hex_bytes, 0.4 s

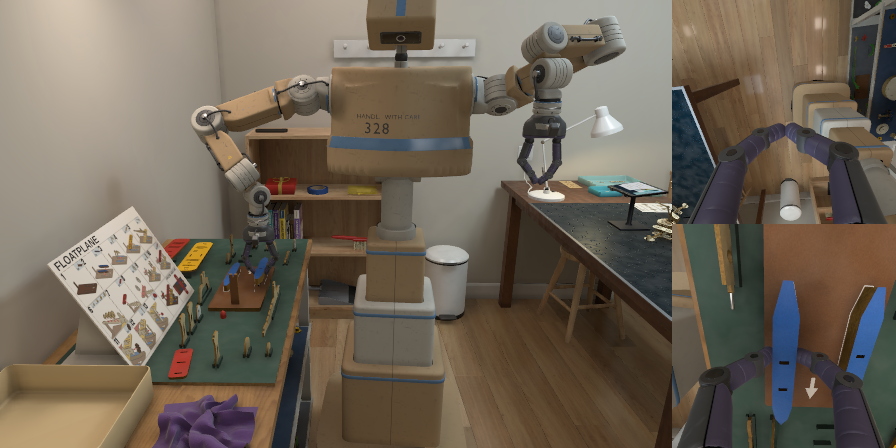R -232 608 1411, -1 100 1, -100 -1 2, 17, tips 0 -17 145, 0 17 146. L 471 274 1163, 0 100 0, -99 0 10, 0, tips 0 9 145, 0 -5 146. Base. Camera 667, 0 31 95, 100 1 0

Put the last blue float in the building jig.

8098128867FD7E1814FBE8008008008008008007FC8027FE800800800FF9800800800800800800800800800
